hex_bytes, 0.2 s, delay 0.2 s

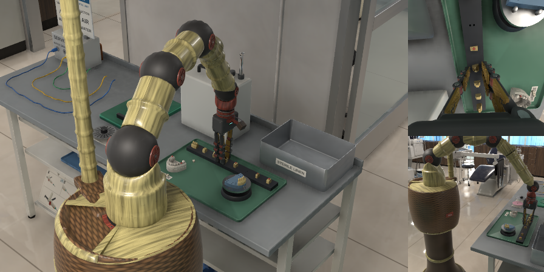R 76 1312 1902, -1 100 -1, -68 -2 -73, 32. Base. Camera 1355, 0 54 84, 100 0 0

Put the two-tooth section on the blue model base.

80480280380A7F2800EAB800800800
